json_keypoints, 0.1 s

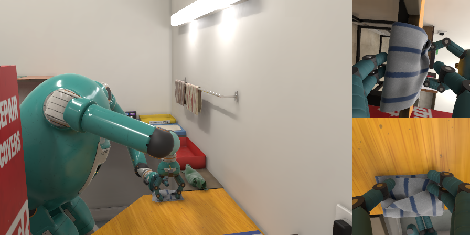R 396 -18 720, 0 -3 -100, -98 -19 1, 50, tips 0 -34 145, 12 33 147, -12 33 147. L 378 66 696, 53 -84 -14, 8 -12 99, 70, tips 0 44 146, 12 -43 147, -12 -42 147. Base. Camera 450 -1302 1276, -2 98 -18, 100 2 0
{"right": {"points": [395.7, -14.5, 840.0, 430.2, -11.8, 719.9, 361.3, -25.0, 720.3], "thumb": [0.0, -34.4, 145.5], "index": [11.5, 32.6, 146.6], "middle": [-11.5, 33.1, 146.8]}, "left": {"points": [314.5, 166.7, 713.0, 381.7, 61.0, 740.0, 374.2, 71.6, 651.4], "thumb": [0.0, 44.1, 145.7], "index": [11.5, -42.6, 146.6], "middle": [-11.5, -42.5, 146.7]}, "base": [0.0, 0.0, 0.000]}

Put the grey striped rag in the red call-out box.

{"right": {"points": [395.7, -14.5, 839.9, 430.1, -11.8, 719.7, 361.3, -25.0, 720.2], "thumb": [0.0, -33.9, 145.7], "index": [11.5, 33.0, 146.7], "middle": [-11.5, 32.2, 146.8]}, "left": {"points": [314.5, 167.6, 722.3, 381.7, 61.9, 749.3, 374.1, 72.7, 660.1], "thumb": [0.0, 44.4, 145.7], "index": [11.5, -43.0, 146.6], "middle": [-11.5, -42.8, 146.7]}, "base": [-0.1, 0.1, 0.000]}
